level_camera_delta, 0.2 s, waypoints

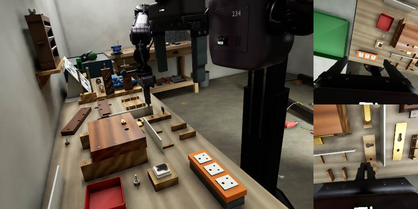R -76 330 883, 0 100 0, -32 0 95, 7. L 32 90 393, 0 100 0, -49 0 87, 110. Base. Camera 445, -4 37 93, 99 11 0

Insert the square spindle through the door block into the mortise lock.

R487478459500500500493 L500501499500500500500 B500500500
